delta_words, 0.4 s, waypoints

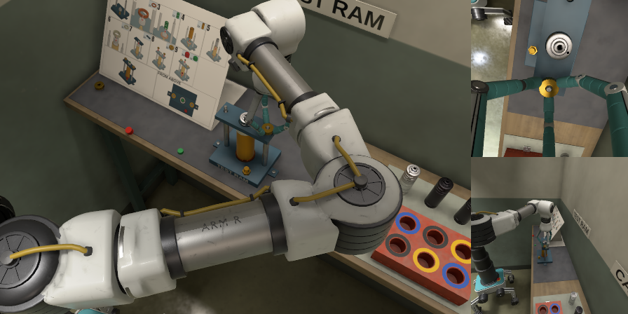R 72 766 610, 0 100 0, 77 0 64, 21, tips 0 -18 198, 14 8 198, -14 7 199. Base. Camera 938, 0 82 57, 100 0 0

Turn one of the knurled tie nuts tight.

R left 2 cw 10 close 2t500523492i468485485m528482487 B500501500
